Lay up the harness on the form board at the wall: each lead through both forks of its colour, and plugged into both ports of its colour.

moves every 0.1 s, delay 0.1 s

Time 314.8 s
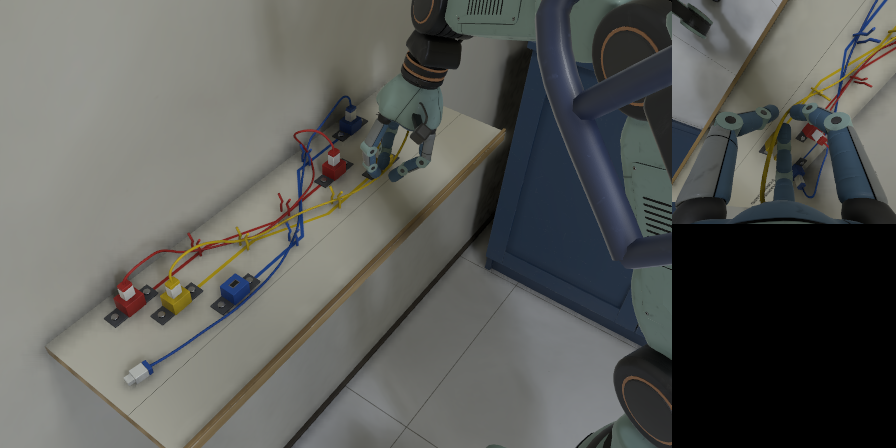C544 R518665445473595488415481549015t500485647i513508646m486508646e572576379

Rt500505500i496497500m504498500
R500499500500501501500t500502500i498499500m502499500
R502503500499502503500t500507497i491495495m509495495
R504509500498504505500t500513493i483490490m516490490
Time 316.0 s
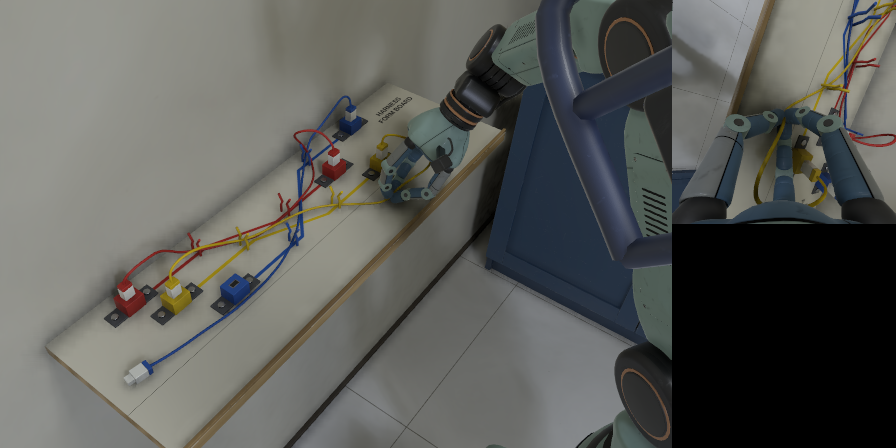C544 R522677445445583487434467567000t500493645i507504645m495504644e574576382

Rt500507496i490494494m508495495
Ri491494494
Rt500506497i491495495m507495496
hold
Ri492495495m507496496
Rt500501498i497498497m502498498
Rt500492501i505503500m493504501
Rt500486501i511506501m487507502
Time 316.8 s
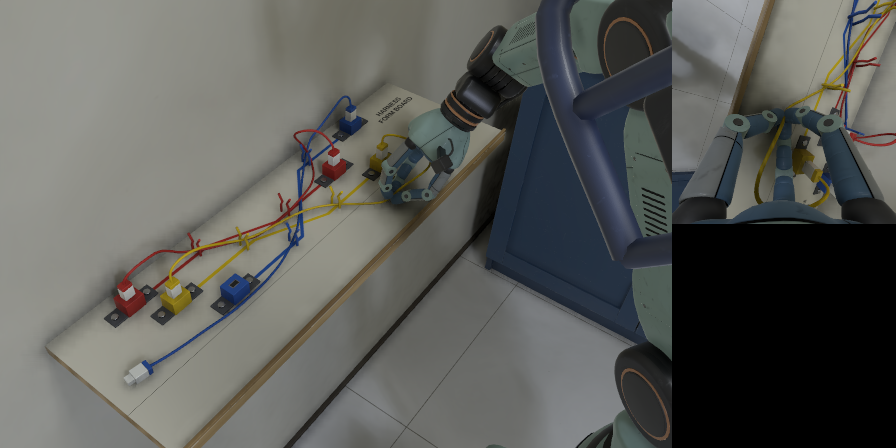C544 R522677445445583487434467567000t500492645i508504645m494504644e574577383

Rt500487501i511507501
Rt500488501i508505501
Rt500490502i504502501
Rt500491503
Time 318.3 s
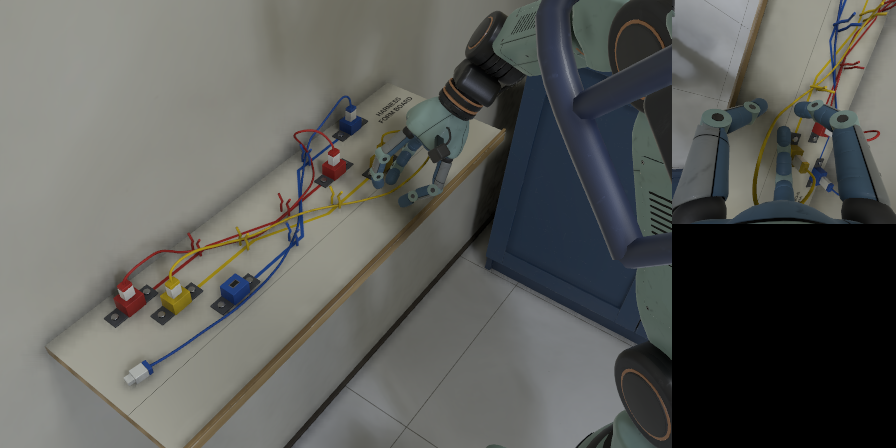C544 R521670443447584488435468568033t500471649i519511647m481511647e575574377

R482479480502510489500
R475485473503511488500
R466491466504512487500
R458496462505513488500
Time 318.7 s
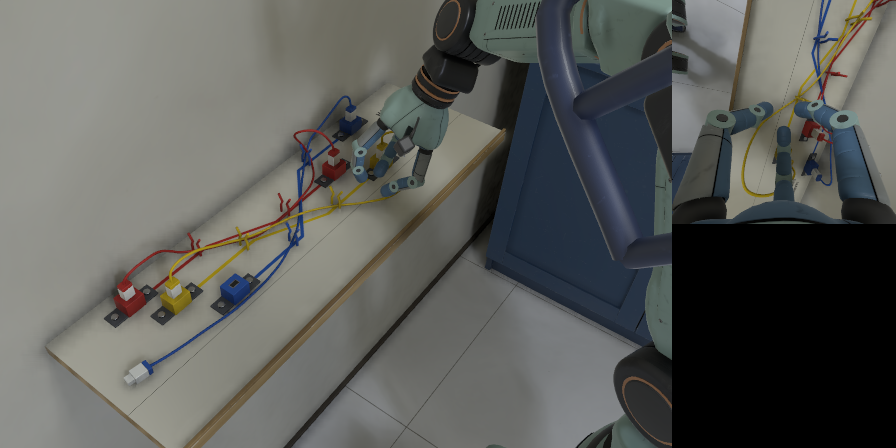C544 R513661435460592498440475576028t500477647i519511647m481511647e578571366

R450498464505513489500
R444498470505512490500
R439499477505511491500
R437500483505511491500
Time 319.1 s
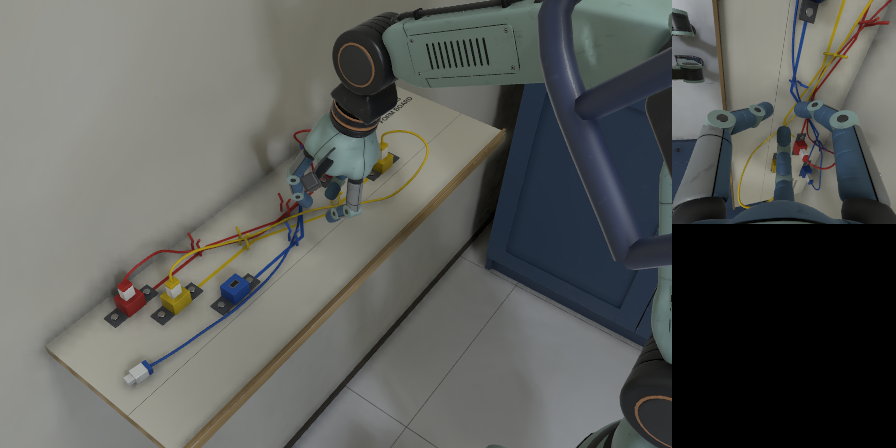C544 R493660420478597511450479584028t500477647i520511647m481511647e574572366

R444500486505511492500
R455500488506510494500
R470500491505507496500
R482500494503504498500
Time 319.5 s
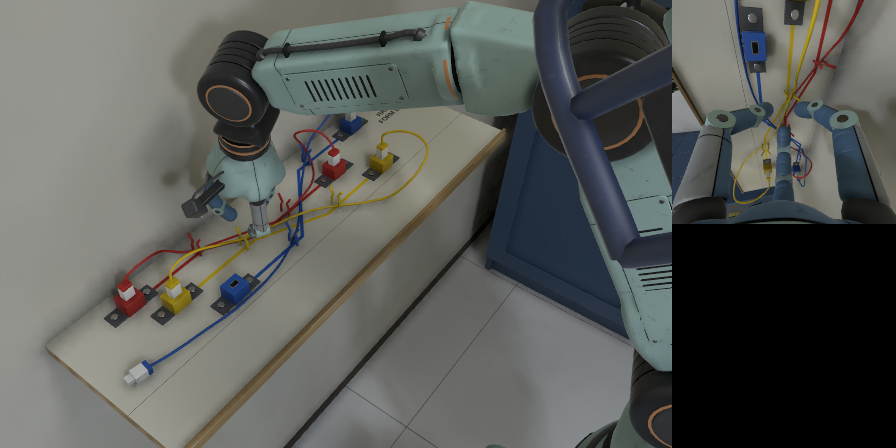C544 R469660413494597522461477589028t500477647i520511647m481511647e553581371

R492500498501502499500
hold
R500500500
hold
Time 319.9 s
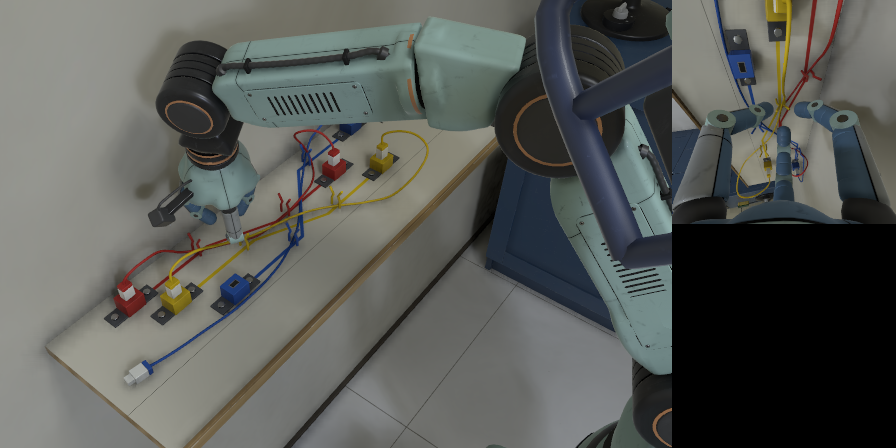C544 R464660412497597525464476590028t500477647i520511647m481511647e548584371

hold
R496506499500502495500t500503499i496498499m504498499
R493513499500504490500t500513494i484491492m515492492
R491521500500504489500t500504499i494497498m505497498
R494523501500503491500t500511495i486492492m514492492
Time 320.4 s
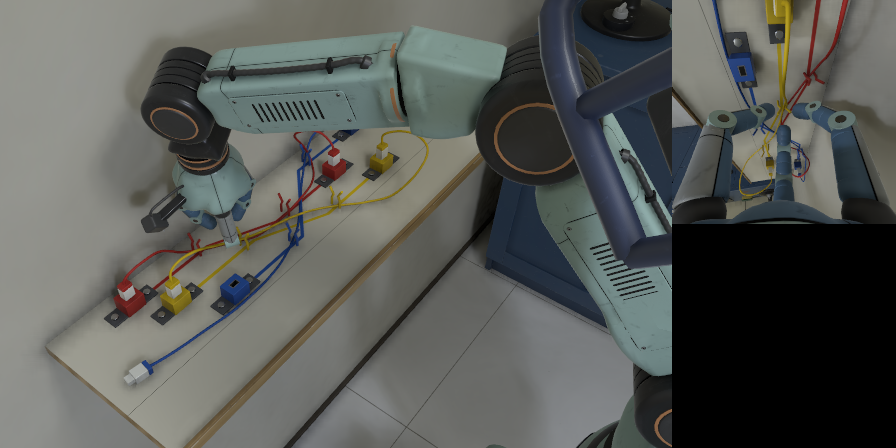C544 R463663411505597524465479591017t500482645i514508645m486508645e542588372

R498520501500502495500t500498502i501501502m498501502
R500514501t500506497i492495496m508495496
R501507501t500493504i509506505m491506505
hold
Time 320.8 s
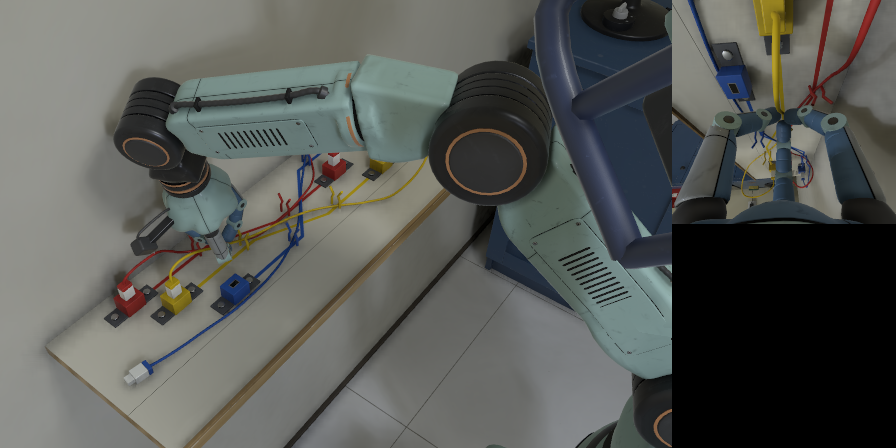C544 R461671412514596524466482592003t500488643i507504642m493504642e535595374

Rt500493504i510506505
Rt500498501i504502502m496502502
Rt500505500i497498500m502498501
Ri495497500
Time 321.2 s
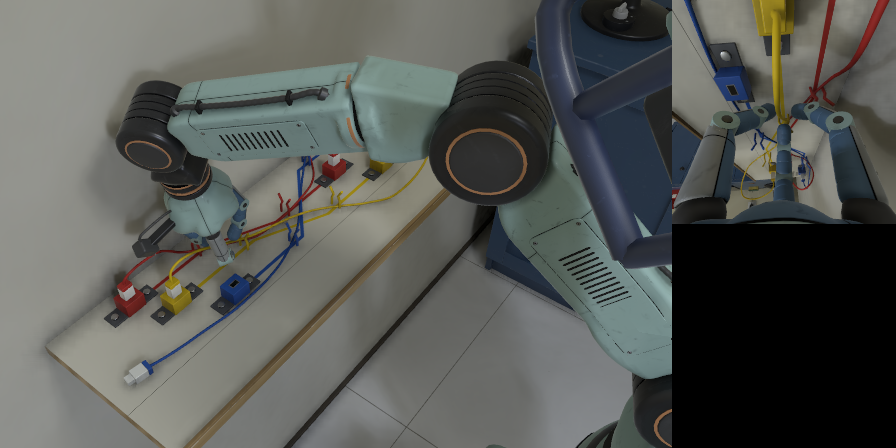C544 R462671412514596524466482592021t500481647i516509647m485509646e535594374

Rt500505500m504498500
Rt500505500i495497500m505498500
Rt500505500i495497500m505498500
Rt500505500i495497500m505497500
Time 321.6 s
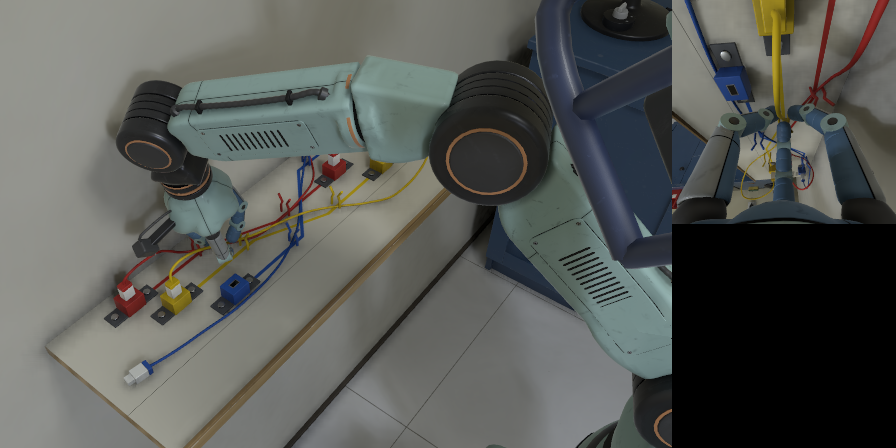C544 R462671412514596524466482592009t500488647i511506647m488507647e535594374

Rt500505500i495497500m505497500
Rt500506499i494497499m505497499
Rt500507499i493496499m506496499
Rt500504499i497498499m507496499
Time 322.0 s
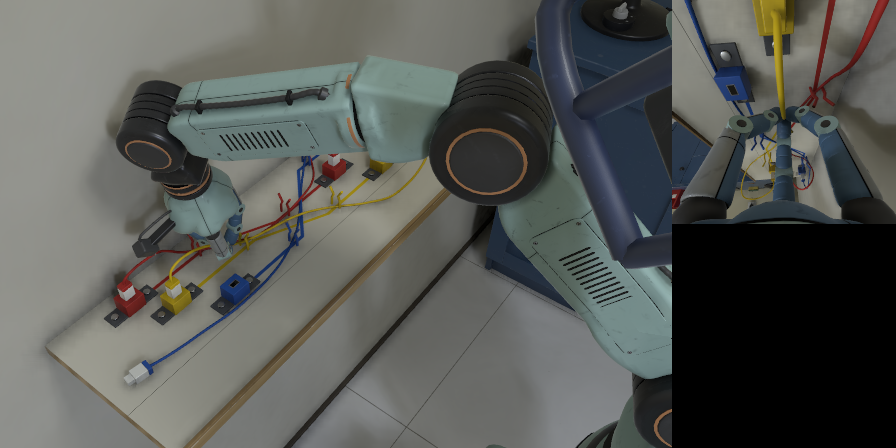C544 R462671412514596524466482592002t500492648i508505648m492505648e535594374

Rt500503498m507496498
Rt500518490i478487485m520489486
Rt500530480i463479468m533481469
Rt500537470i455475450m541477452
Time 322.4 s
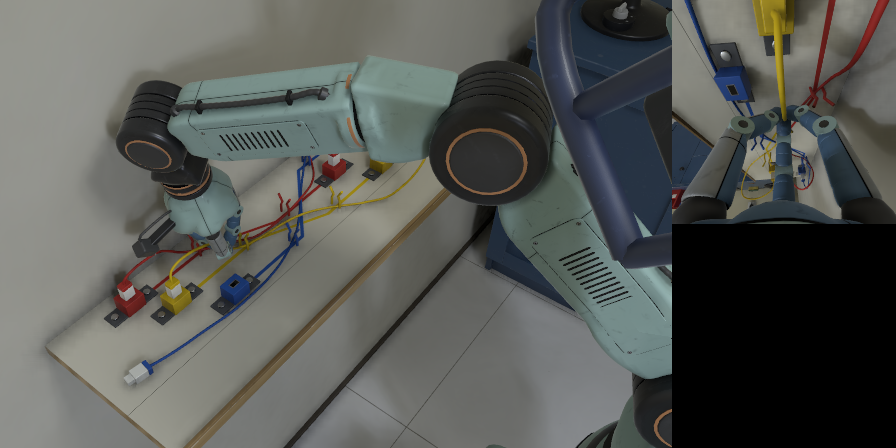C544 R462671412514596524466482592000t500493648i509504649m494503649e535594374

hold
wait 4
R499500499500502500500
R498502498501504499500
R496506496502507498500
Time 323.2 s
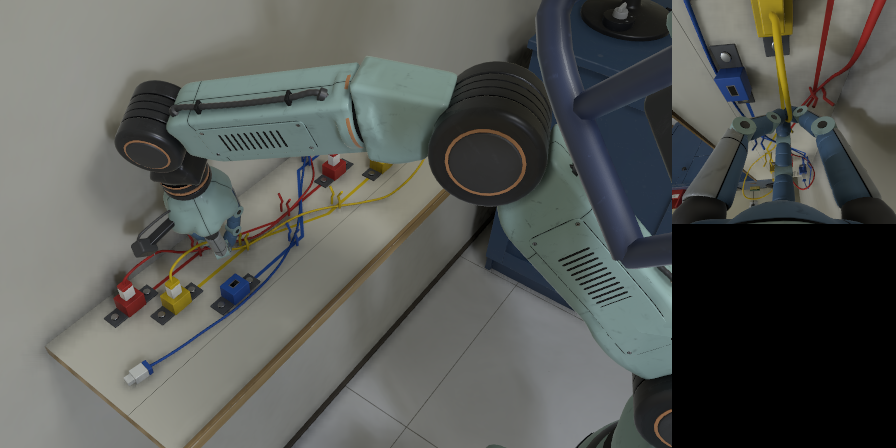C544 R461671412515596524468482593000t500496647i507503648m494503648e535595374

R493508494502510497500
R493510493502510497500
R493511494502509498500
R495509495502507499500
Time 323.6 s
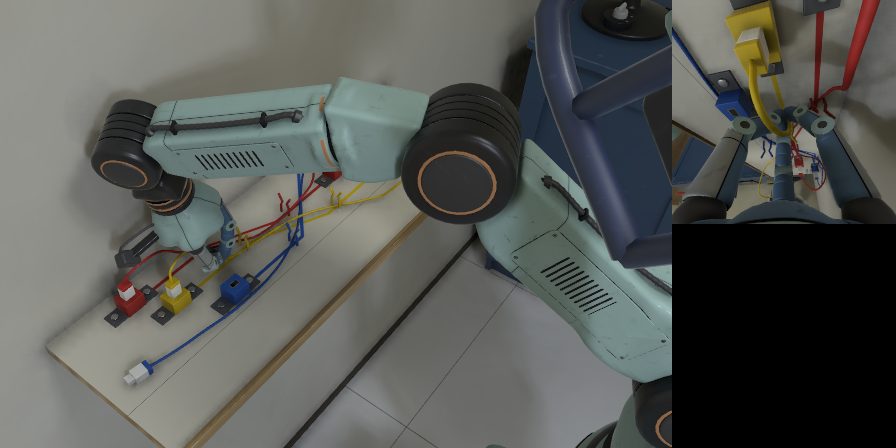C544 R459675409522594524480480596000t500496647i507503648m494503648e529600373

R497507496501504499500
R499504498501502499500
R499501499
hold
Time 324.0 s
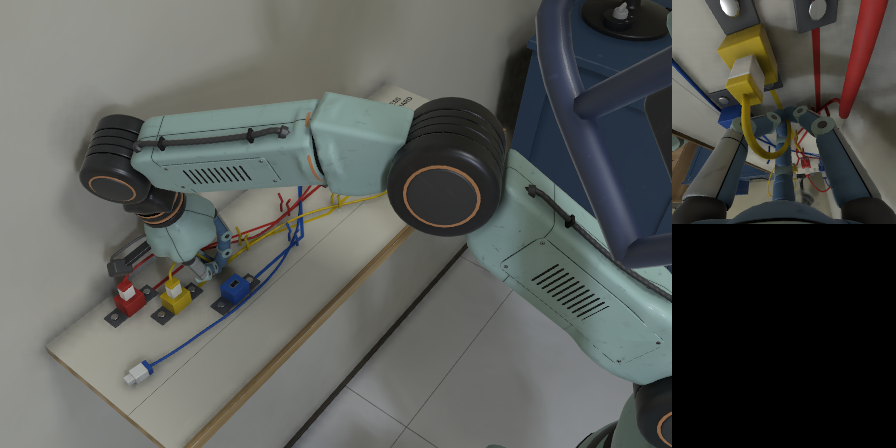C544 R458677408525594525486478596000t500496647i507503648m494503648e526604373

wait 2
Rt500531475i460478458m538479459
Rt500512489i479489480m520489481
Rt500487498i505504496m494505496
Rt500480500i516510499m483511499
Rt500477502i517511500m481512501
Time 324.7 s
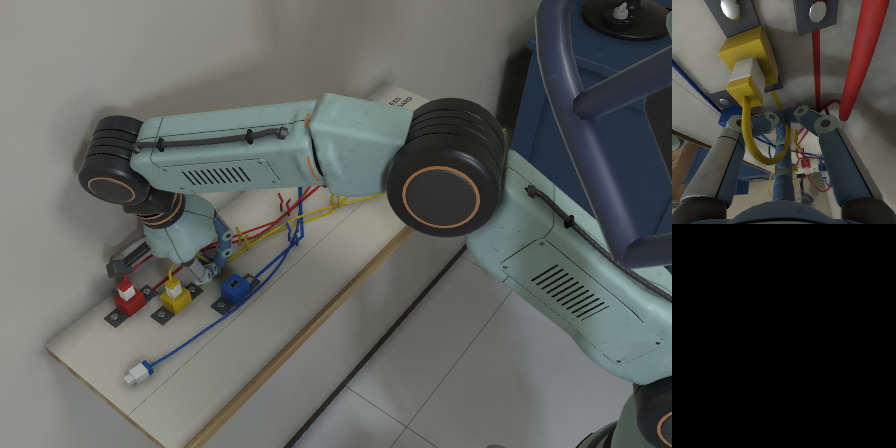C544 R458678408525594525486478596000t500493644i508504646m494503645e526604373

Rm486508502
Rt500489502i505503501m495503501
R500501500t500492502
Rt500492502
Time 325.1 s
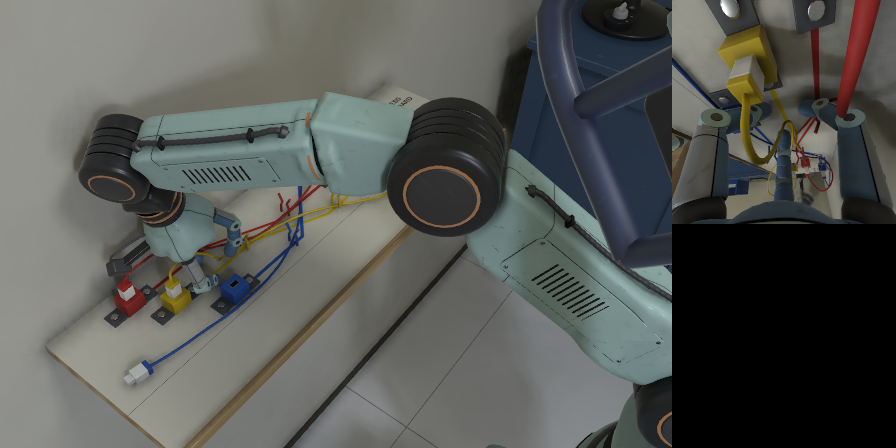C544 R458677408525594525486478596037t500475645i524514646m476514646e526604373

Rt500493502
R500500499t500493503i499500500
R500498499t500494503
R500494500
R500489500
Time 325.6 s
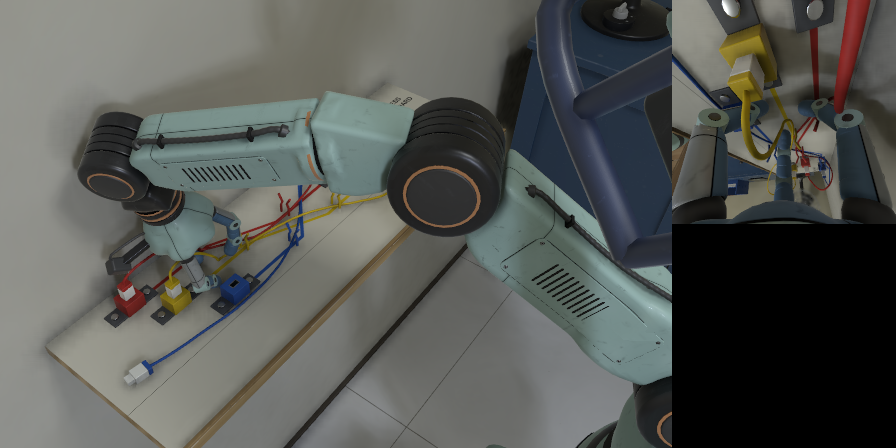C544 R458676408525594525486478596040t500471647i523514647m476514647e526604373

R500482500t500503500
R500476500t500505499
R500471498499501501500t500505499
R499468495498502503500t500503499
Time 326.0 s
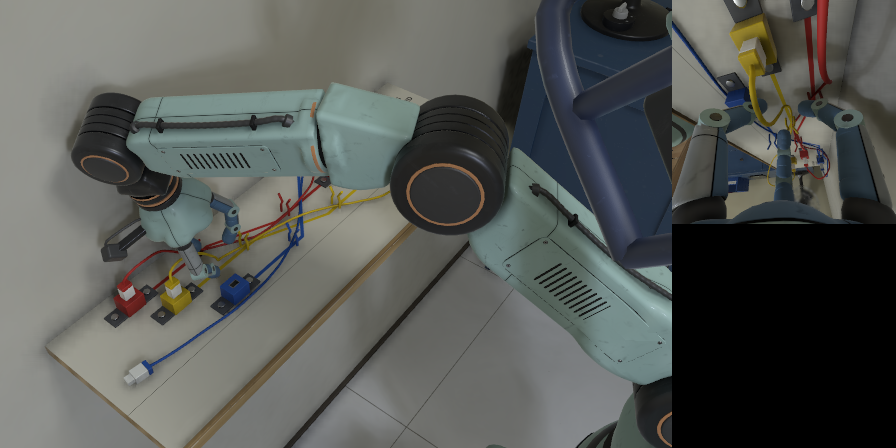C544 R458669408524594525486478596039t500471648i523514647m476514647e527603373

R497470490496506506500
R495475482493511511500
R493482475489515517500
R492488470485520521500
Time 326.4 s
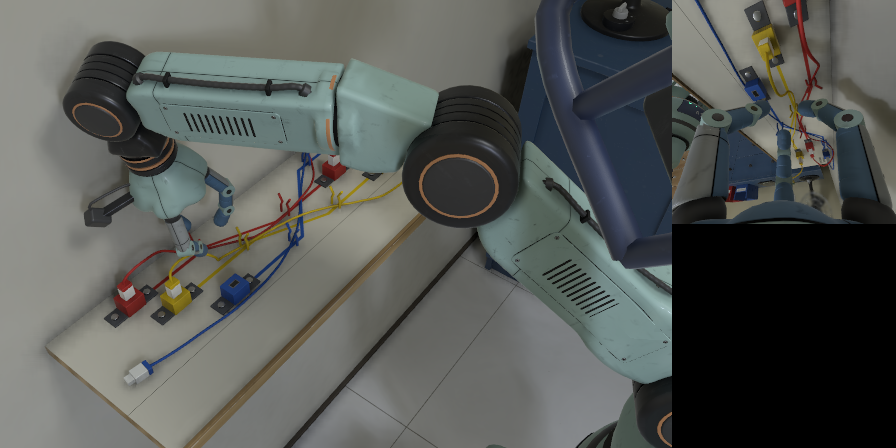C544 R456656403517597517496483599038t500473647i523514647m476514647e530599372

R491494469481523521500
R490497469477523521500
R491499470475523520500
R492500470473523518500
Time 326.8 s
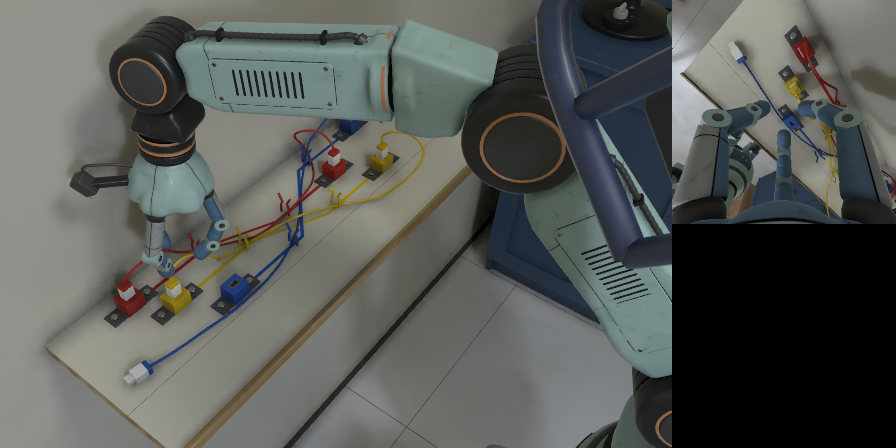C544 R451653388488599490529514595038t500473647i523514647m477514647e543588372

R493503473473521515500
R493509476475518513500
R495518481479514510500
R496527485482510507500
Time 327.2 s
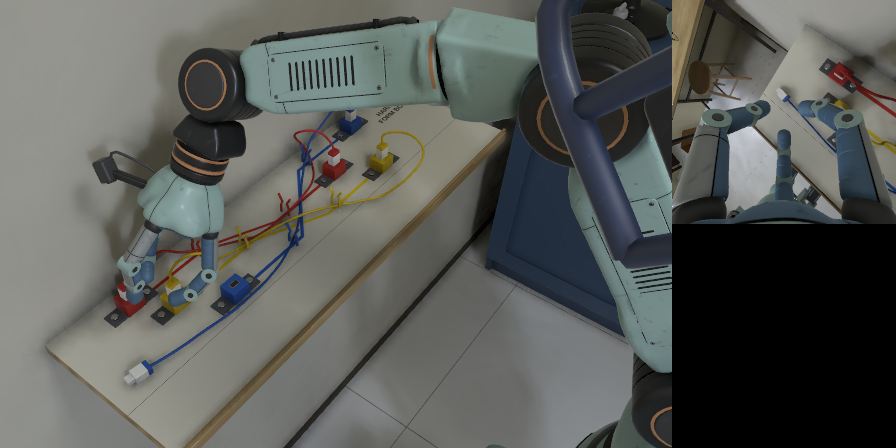C544 R447654376459583463548555569038t500473647i523514647m477514647e553581371

R497531490487507504500
R498531493491505503500
R499526495494503502500
R500518498497502501500
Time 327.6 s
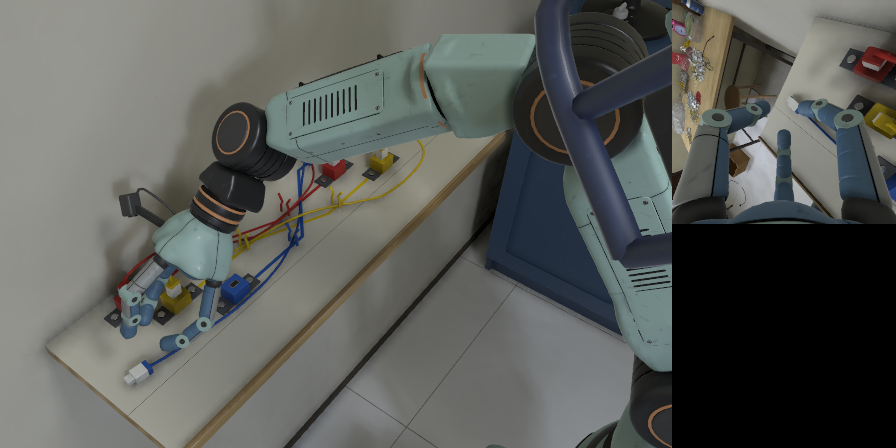C544 R445665370448571452551571549038t500473647i523514647m477514647e552582373

R500510499498501501500
hold
hold
hold
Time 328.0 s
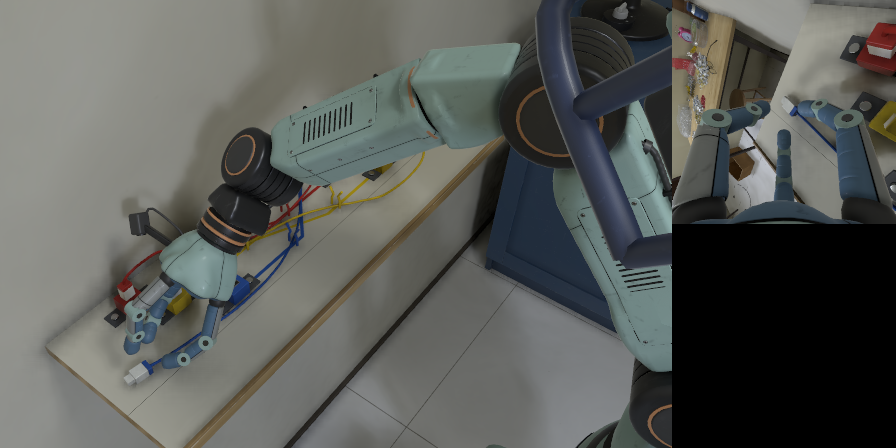C544 R445671370446568451550573546038t500473647i523514647m477514647e550584374

hold
hold
R499505500502499498500t500505500i496497500m504497500
R498510500504498496500
R498514500504497495500m504498500
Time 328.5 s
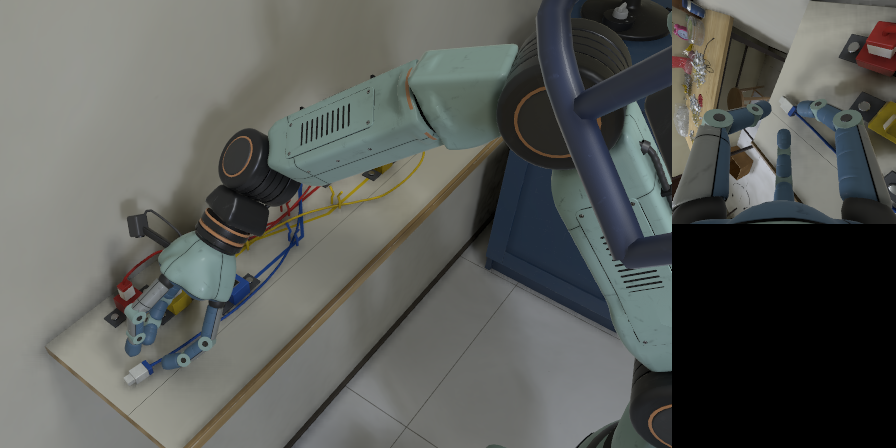C544 R445672370447570452551571548033t500476647i521512647m478512647e549584374

R498516500504497496500t500506498i492495497m508496497
R499513500t500501500i499499500m501499500
R500508500501500499500
R501505500t500498501i503503502m497503502
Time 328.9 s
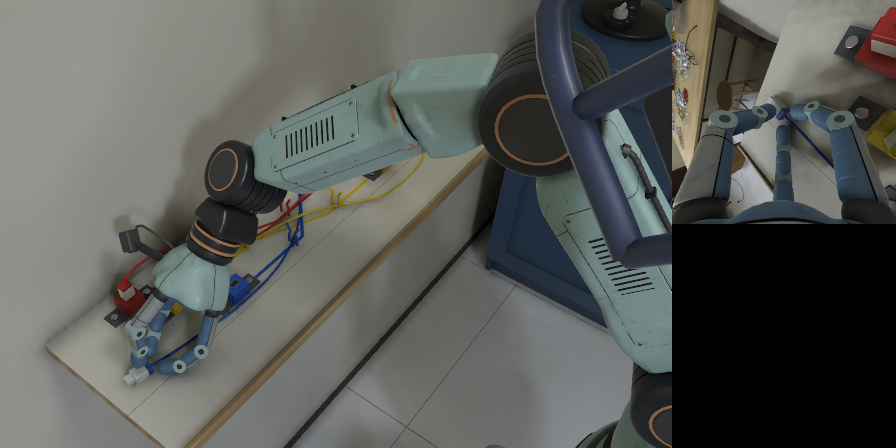C544 R445677370452574453553567552020t500480646i516507645m484507645e546587374

Ri503505502
Ri504506502m496506503
Ri504507503m496507503
Ri491498501m509498501
Ri482493492m518492491
R499504499i484494492m517493491
Ri489495493m511495493
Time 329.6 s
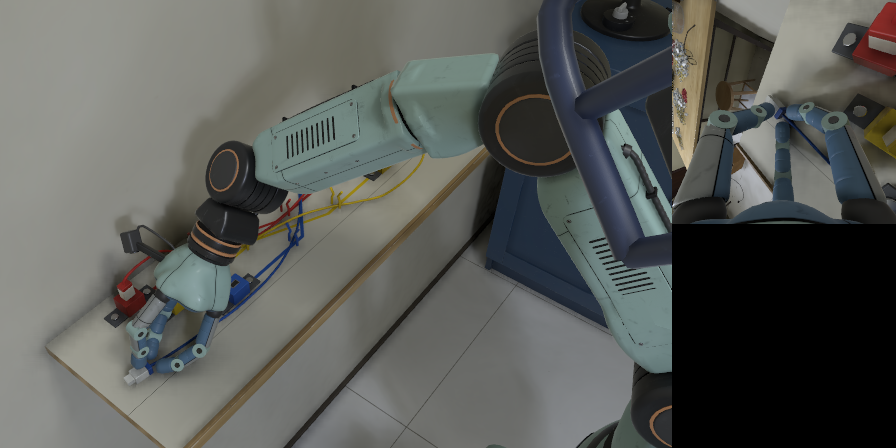C544 R445678370452575454553566552010t500479647i509504644m492504644e545587375

hold
hold
Rm509498495
hold
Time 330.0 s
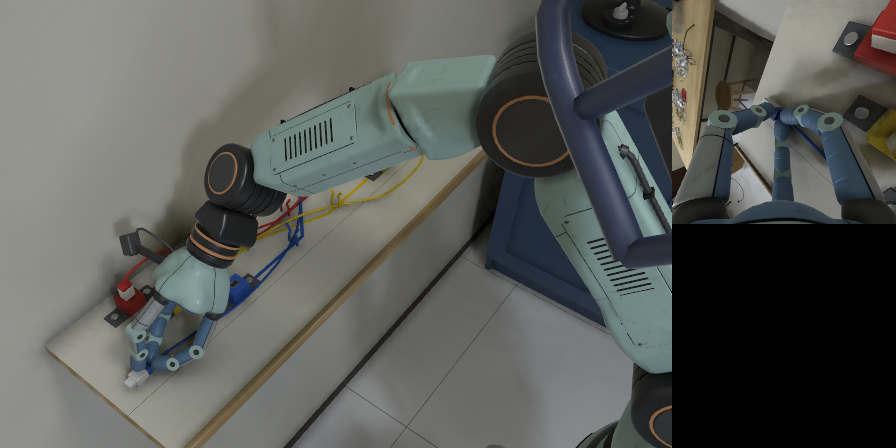C544 R444679370452575454553566552007t500479647i507500642m494500641e545587375

hold
hold
R500497500
R501492501501499501500
R503487503505496503500
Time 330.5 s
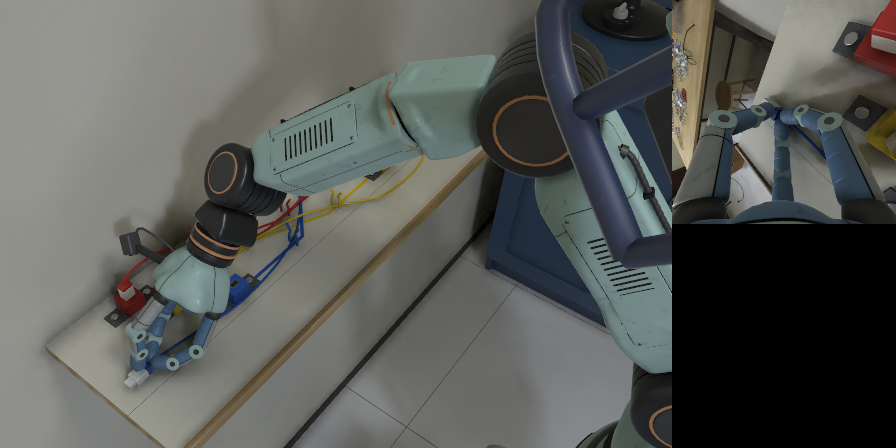C544 R444678370452575454553566552007t500479647i507500642m494500641e545587374

R505483505511493505500
R509480509519489508500
R512479513526485511500
R514480515530482511500
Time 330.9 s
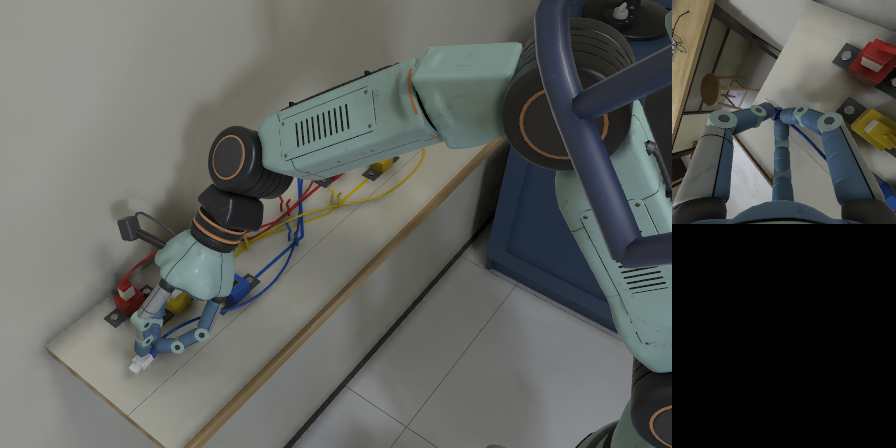C544 R447671372451578461542560568007t500479647i507500642m494500641e551582372

R515482517533480510500
R515484517534479508500m511497494
R514485516534478506500m512496494
R514488515534478504500m513496493
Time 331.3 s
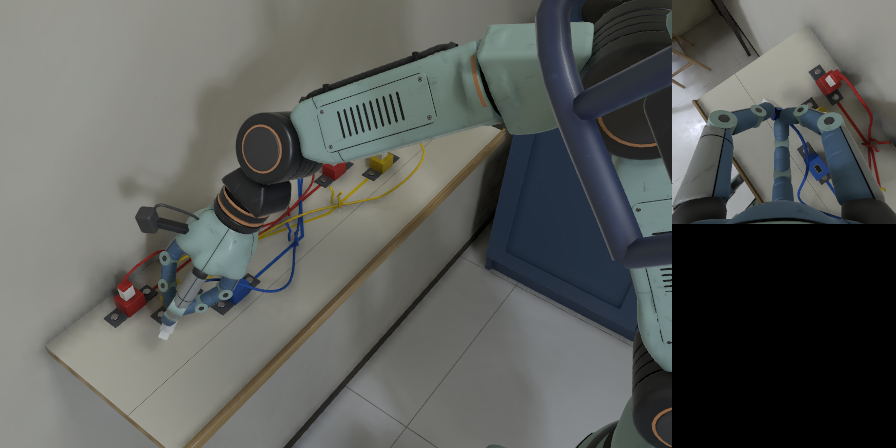C544 R453663380446583486509523597007t500479647i507500642m494500641e563576367

R513490515535479503500m513496493
R513491515536479501500m513496492
R513492515535480499500m514495492
R512496516532482498500
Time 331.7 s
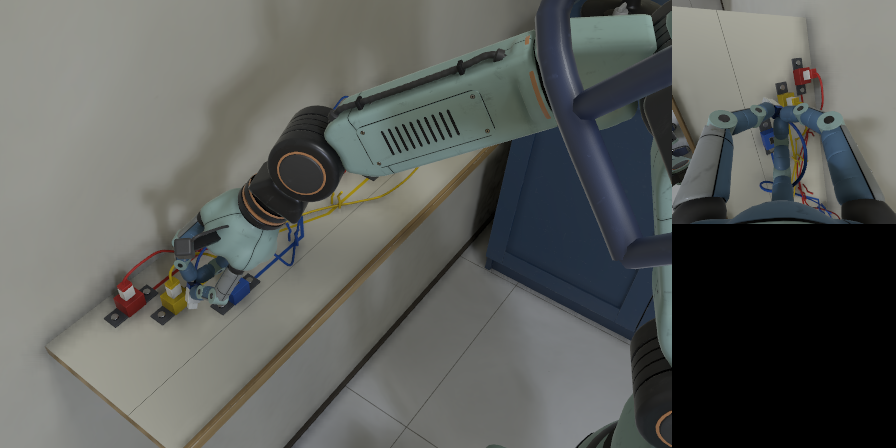C544 R459659388442581511476471593007t500479647i509499643m496498641e573572364

R512501516529484497500
R511506515523489496500
R509509512517492497500
R505509508511495498500
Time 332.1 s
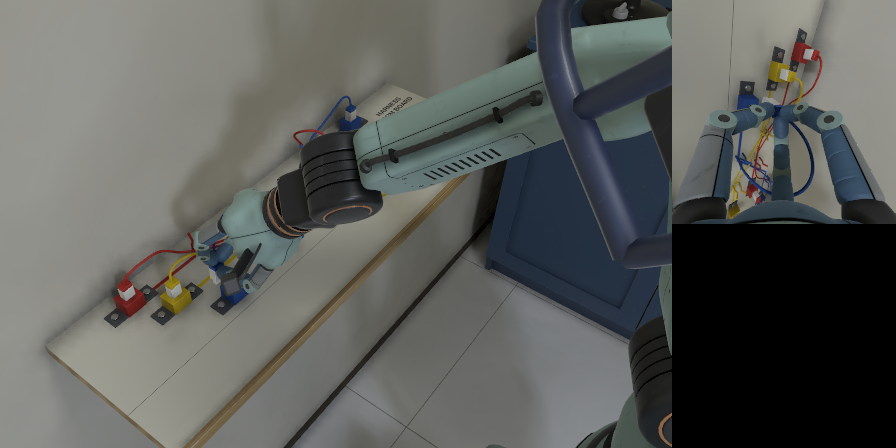C544 R464659395440575530455438565007t500479647i509498643m497498642e577571363

R503506505507497498500
R502503503
hold
hold
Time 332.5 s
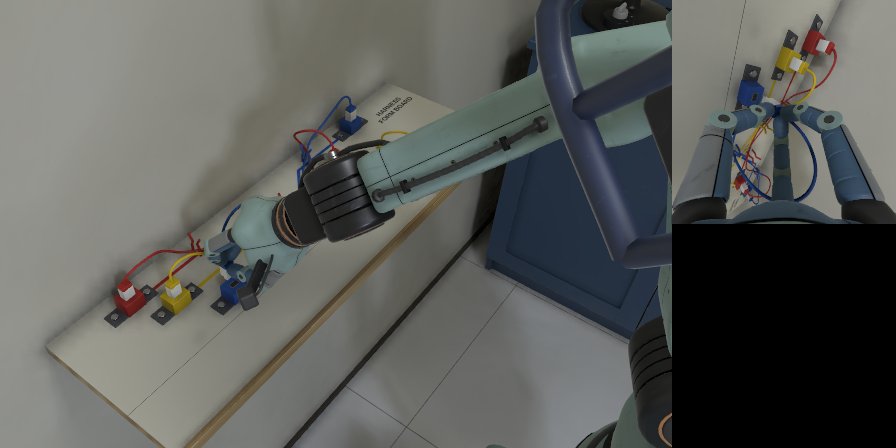C544 R466661397440572535450433555007t500479647i509498643m497498642e577571363

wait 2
R501501500499501500500
R501503501
R502505502498503501500
R503506502496504501500
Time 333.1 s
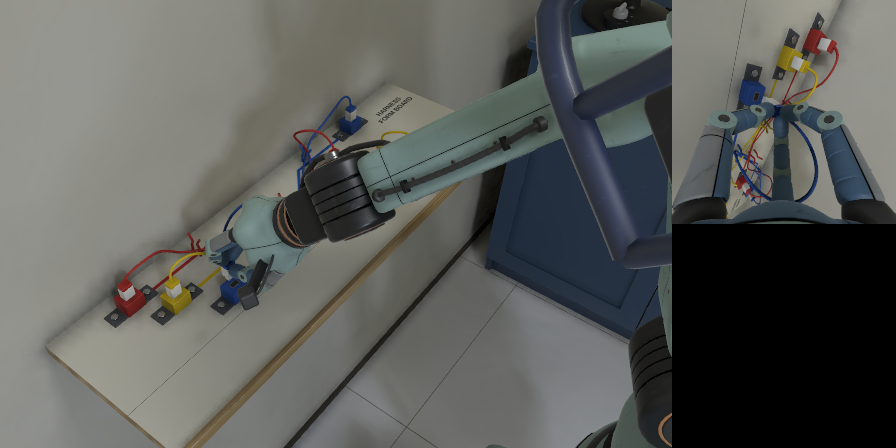C544 R466662398441573535451433556007t500479647i509498643m497498642e577571363

R503504501497504500500
R502503501498502500500
R501502500499501500500
hold
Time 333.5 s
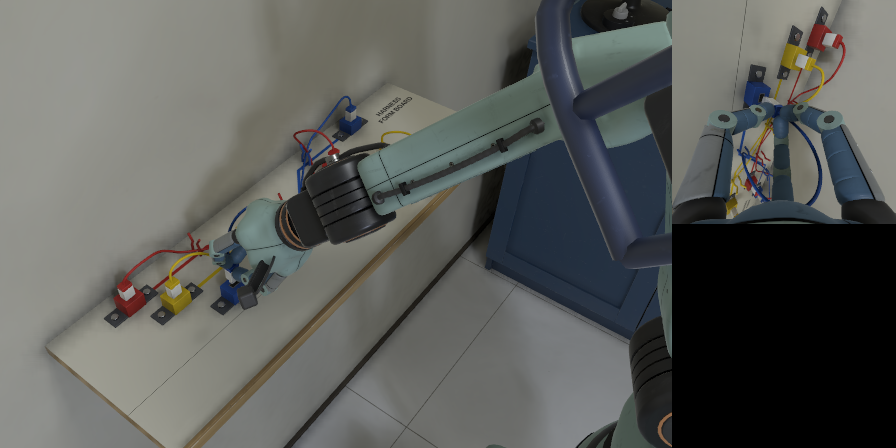C544 R467664398442574535454435561007t500479647i509498643m497498642e576571363

R500500500
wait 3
R500501500
R499503500
R499504500
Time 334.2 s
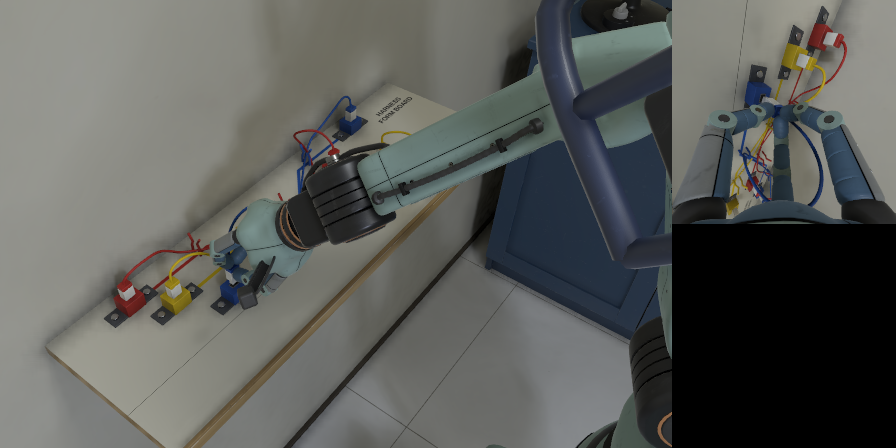C544 R467664398442574535455435561007t500479647i509498643m497498642e576571363

R500505500
R501506500
R500506500m514495492
R499507500
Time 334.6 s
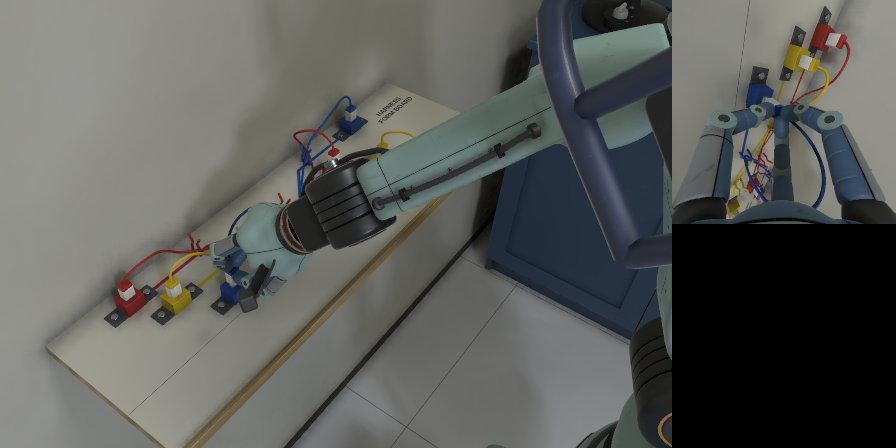C544 R467666398442574535455435561007t500479647i510499643m497498642e575571363

Rm513494491
hold
hold
hold
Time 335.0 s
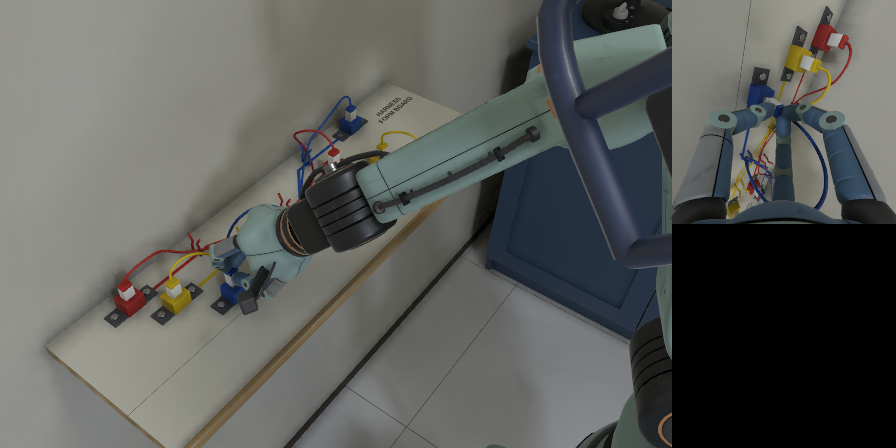C544 R467666398442573535455435561006t500479647i511501644m498500642e575571363

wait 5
R499505500501500495500
R499505500503500491500
R499506499504500489500
R499508498503500490500
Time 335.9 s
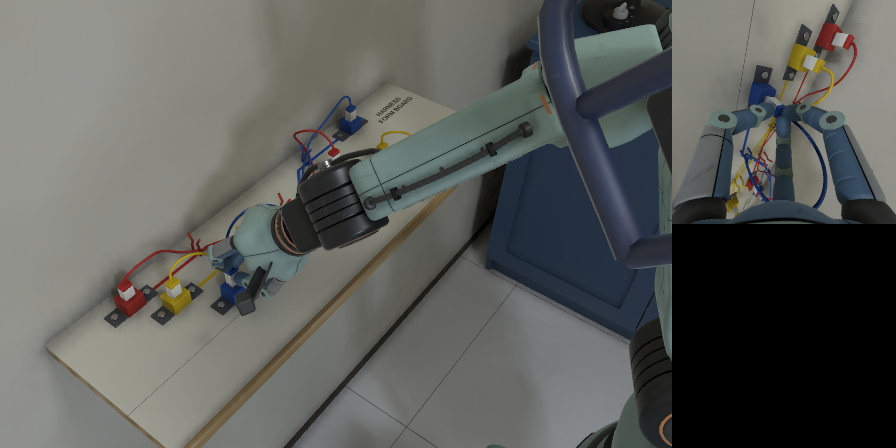C544 R467666398446576537451436560007t500479647i511501644m498500642e573572363

R500511499501500493500
R500514499
R500516499i486495493
R500517499
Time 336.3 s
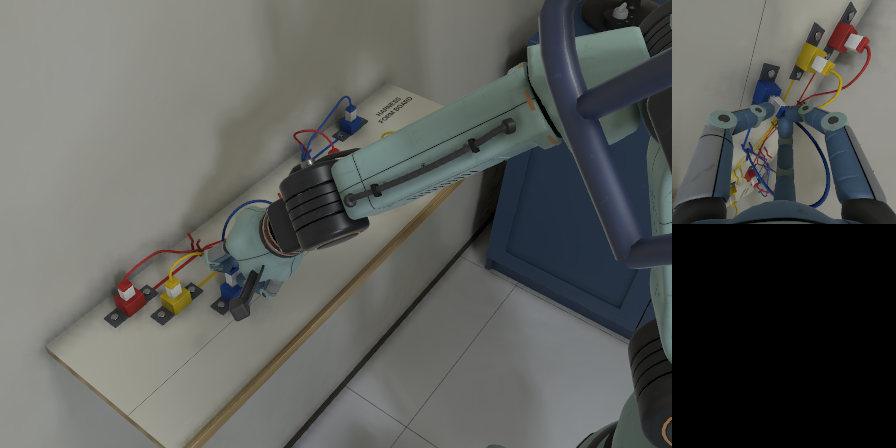C544 R468667398453579539446439558009t500479647i511505644m498504643e571573364

hold
R499514500
R499508501
R499502502
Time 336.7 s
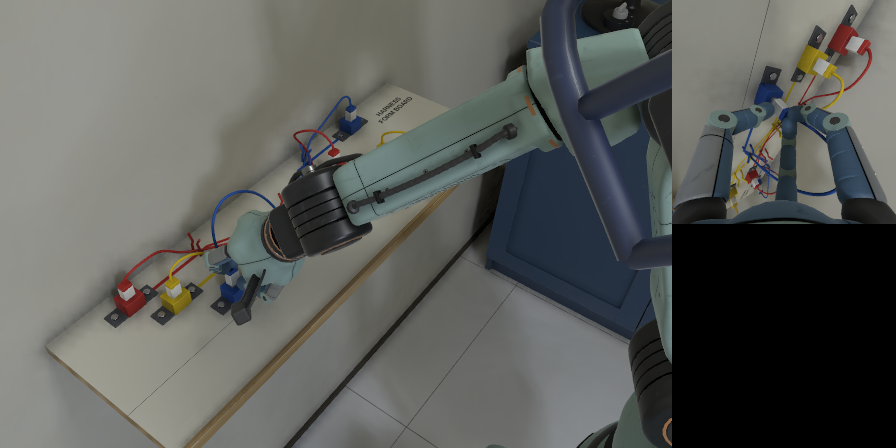C544 R468668397452579539446438557012t500479647i512507645m500508642e570573364

R499501502500500498500
Ri485496493m511491492
Ri485499493m512494492
Rm513494492
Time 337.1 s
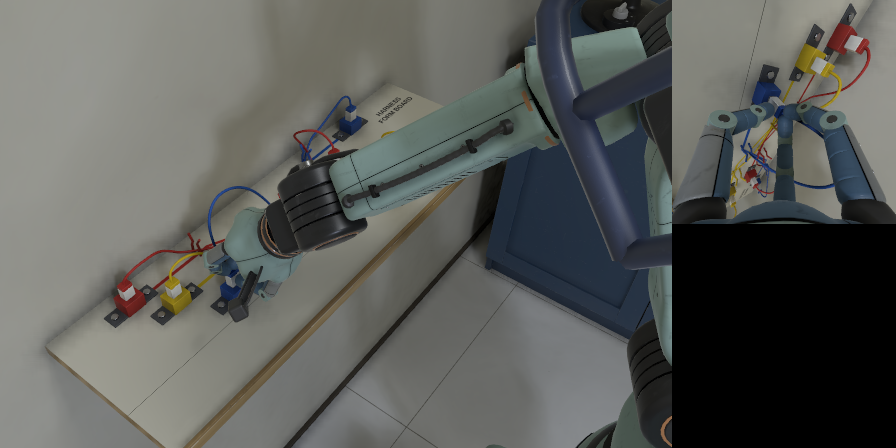C544 R467667398453579539445439558007t500479647i512501645m500502642e571573364

Ri484499493
R501504500498500501500m513494491
R502506500496500502500i483498492m514494491
R502508500497500501500
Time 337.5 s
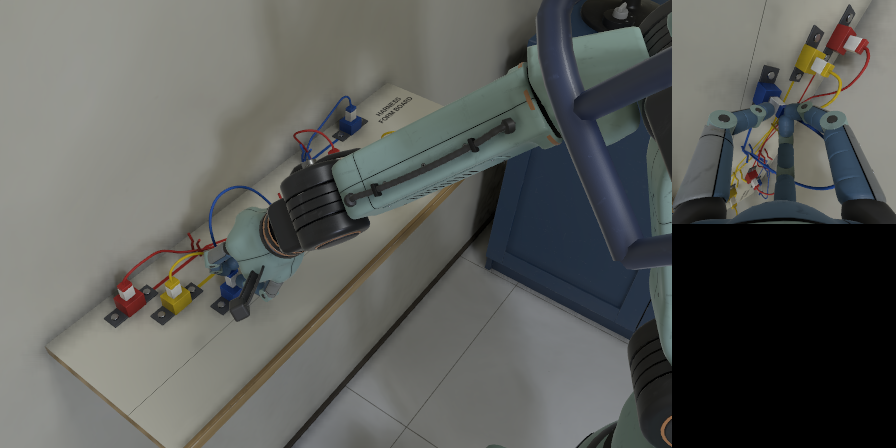C544 R468667398452579538446439559009t500479647i513502645m501503642e571572364

R502511500498500500500
R501513500i483496491
R501515500
R500516500
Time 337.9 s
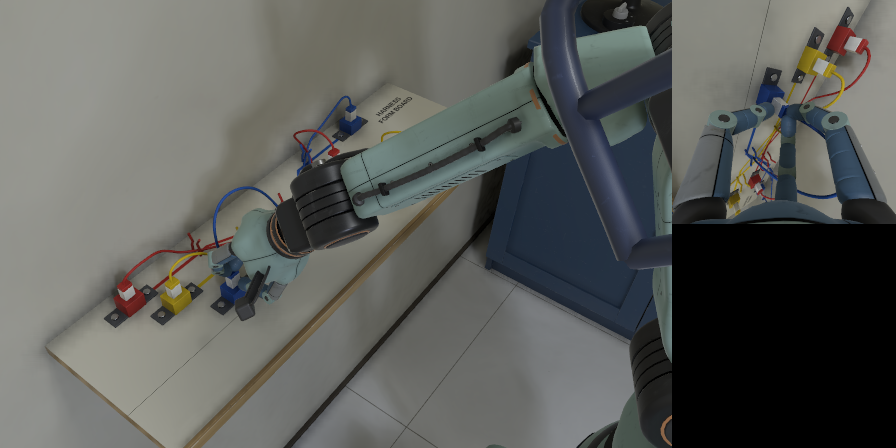C544 R468668397450579536448440560012t500479647i513505646m502506643e572572364

R499517500
R498517501
R498515501
R497509502
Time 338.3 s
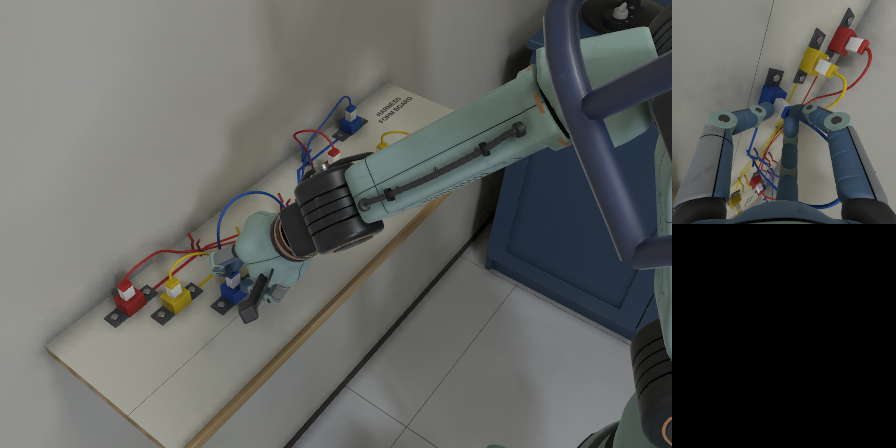C544 R469669397449578536448439560015t500479647i514508646m503509643e572572364

R497501502
R498500502
Ri482496491m512492491
Ri482498492m513495492
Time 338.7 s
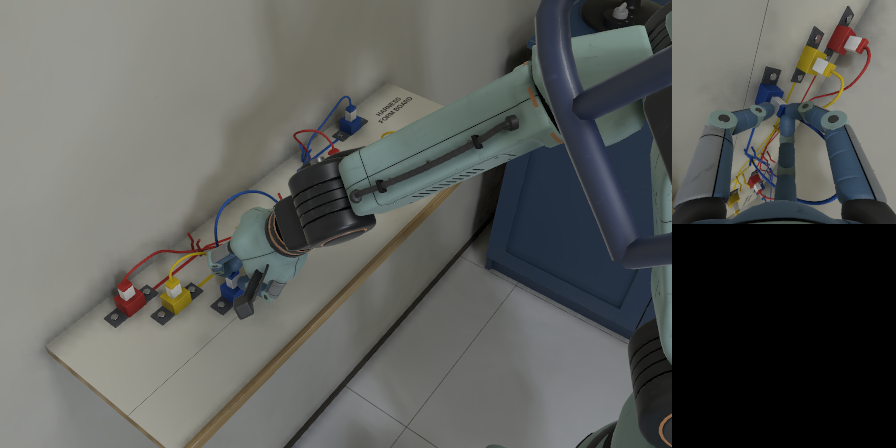C544 R468668398451579536447440560010t500479647i513503645m503503642e572572364

Ri482497491m514493491
Rt500499500i502506500m495501500
R499503500i508510501m471512504
Ri509511501m467513504
R499501500t500499500i509511502m469512504
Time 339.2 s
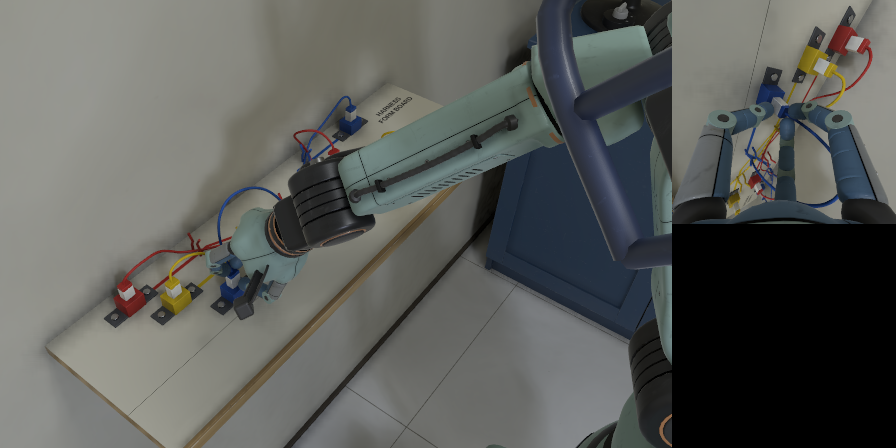C544 R468669398451580536447441560021t500478647i517508646m489509644e572572364

Ri502502501m493502502
Ri498498500m505497500
Rm509496500
hold
